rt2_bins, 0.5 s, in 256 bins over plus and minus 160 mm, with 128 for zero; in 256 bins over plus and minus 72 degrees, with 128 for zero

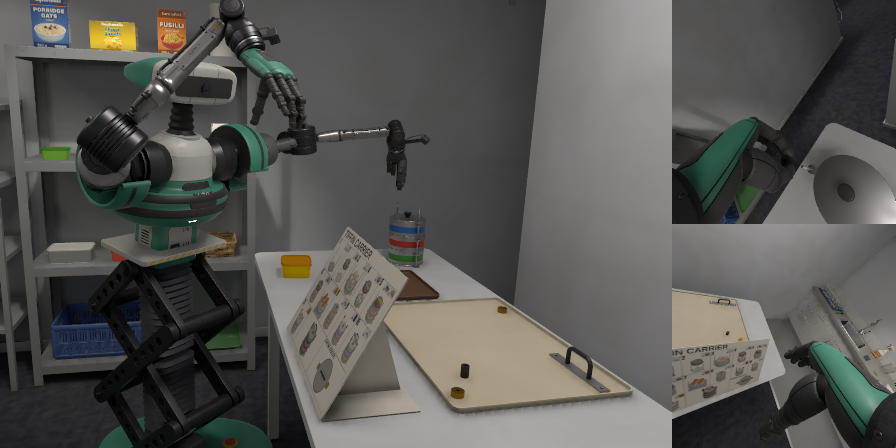R 494 -137 1275, 0 0 -100, 100 0 0, 96, tips 15 -12 123, 21 106 124, 4 106 125, -13 107 122, -28 104 102. L 250 846 1030, 0 -1 -100, 39 -92 1, 8, tips 15 -33 124, 24 -56 125, 6 -56 125, -10 -43 56, -22 -42 51. Base. Camera 1206 -971 1312, -55 81 -21, 82 57 3

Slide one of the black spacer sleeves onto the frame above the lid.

0 128 128 128 128 128 128 0 128 128 128 128 128 128 128 128 128 128 128 128 128 128 128 125 131 121 128 128 128 255 128 128 128 128 128 128 128 128 128 128 128 128 128 128 128 128 128 128
